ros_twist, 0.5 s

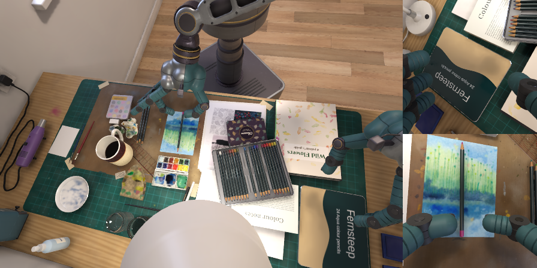R 341 -503 49, 21 -45 -87, -60 -76 25, 34, tips 0 -32 207, 37 164 207, 0 30 210, -37 156 214. L 864 -256 175, 22 -53 -82, -90 22 -38, 119, tips 0 75 232, 37 -72 235, 0 -72 235, -37 -72 235. Camera 725 -558 758, -35 11 -93, 55 83 -11

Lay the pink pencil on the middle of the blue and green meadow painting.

right_twist: {linear: {x: 0.051, y: -0.044, z: 0.144}, angular: {x: 0.00, y: 0.00, z: 0.00}}
right_gripper: {position: 0.062}
right_thumb: {thumb_x: 0.000, thumb_y: -0.031, thumb_z: 0.042}
right_index: {index_x: 0.000, index_y: 0.000, index_z: 0.000}
right_middle: {middle_x: 0.000, middle_y: 0.027, middle_z: 0.038}
right_ring: {ring_x: 0.000, ring_y: 0.002, ring_z: 0.000}
left_twist: {linear: {x: 0.000, y: 0.000, z: 0.000}, angular: {x: 0.00, y: 0.00, z: 0.00}}
left_gripper: {position: 0.119}
left_thumb: {thumb_x: 0.000, thumb_y: 0.000, thumb_z: 0.000}
left_index: {index_x: 0.000, index_y: 0.000, index_z: 0.000}
left_middle: {middle_x: 0.000, middle_y: 0.000, middle_z: 0.000}
left_ring: {ring_x: 0.000, ring_y: 0.000, ring_z: 0.000}
